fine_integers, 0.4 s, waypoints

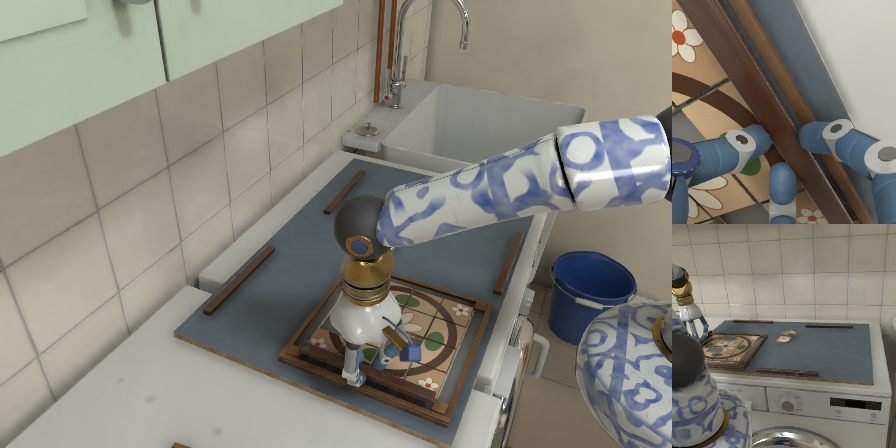R 503 255 53, 0 -11 -99, 86 51 -5, 20, tips 0 -18 146, 17 10 147, -15 8 146. Base. Camera 307 768 651, 36 -75 -55, -90 -44 2
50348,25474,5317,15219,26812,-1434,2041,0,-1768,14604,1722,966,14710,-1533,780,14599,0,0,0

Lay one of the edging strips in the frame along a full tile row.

50501,25392,4777,15442,27007,-1842,550,0,-1515,14580,1217,669,14507,-1236,872,14499,-2,-2,-2
